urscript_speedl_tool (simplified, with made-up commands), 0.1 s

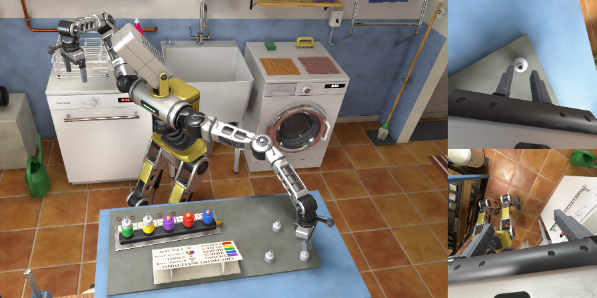R -574 898 1489, 0 100 0, -75 0 66, 110. L 419 1218 885, 20 97 -11, -49 0 -87, 31. Base. Camera 1316, 5 65 76, 100 -8 0

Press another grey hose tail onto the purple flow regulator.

right: speedl(in_tool([0.000, 0.000, 0.000, 0.00, 0.00, 0.00]), a=5)
right: rq_move(0)
left: speedl(in_tool([0.000, 0.000, 0.000, 0.01, 0.01, -0.04]), a=5)
left: rq_move(184)
set_base([0.000, 0.000, 0.00])
